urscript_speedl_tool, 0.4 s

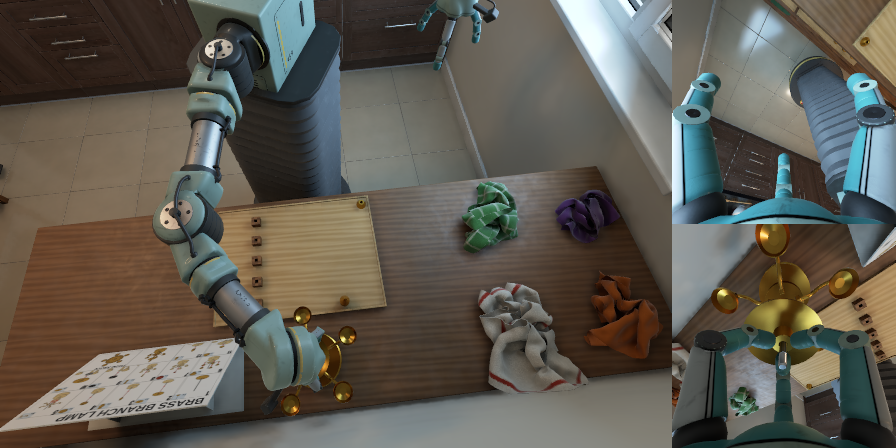R -79 744 11, 2 100 1, -47 0 88, 19, tips 0 -19 132, 15 8 133, -15 8 133. L 265 584 752, 0 100 0, -34 0 -94, 142, tips 0 82 147, 71 -41 147, -71 -41 147. Base. Camera 1010, -2 92 39, 100 2 0

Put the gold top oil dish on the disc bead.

speedl(in_tool([0.001, 0.000, -0.001, 0.00, 0.00, 0.00]), a=5) # right
rq_move(186) # right
set_thumb([0.000, -0.030, 0.001]) # right
set_index([0.027, 0.015, 0.000]) # right
set_middle([-0.027, 0.017, 0.000]) # right
speedl(in_tool([0.000, 0.000, 0.000, 0.00, 0.00, 0.00]), a=5) # left
rq_move(0) # left
set_thumb([0.000, 0.000, 0.000]) # left
set_index([0.000, 0.000, 0.000]) # left
set_middle([0.000, 0.000, 0.000]) # left
set_base([0.000, 0.000, 0.000])
